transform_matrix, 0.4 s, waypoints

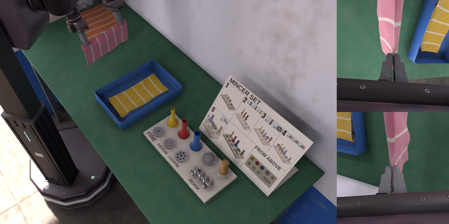R 463 -259 202, -17 -32 -93, 43 83 -36, 2. L 272 -157 200, -17 -31 -94, -44 -83 35, 2. Base. Camera -783 -886 1267, 57 17 -80, 28 -96 -1
right matrix: -0.885 0.432 -0.173 0.463 0.465 0.826 -0.318 -0.259 0.006 -0.362 -0.932 0.202; gripper: 0.002
left matrix: 0.883 -0.437 -0.168 0.272 -0.469 -0.827 -0.311 -0.157 -0.003 0.354 -0.935 0.200; gripper: 0.002
base: 0.000 0.000 0.000

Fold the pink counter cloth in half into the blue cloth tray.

right matrix: -0.952 0.278 -0.128 0.457 0.306 0.872 -0.383 -0.277 0.005 -0.403 -0.915 0.201; gripper: 0.000
left matrix: 0.953 -0.278 -0.118 0.250 -0.302 -0.875 -0.377 -0.211 0.001 0.395 -0.918 0.200; gripper: 0.000
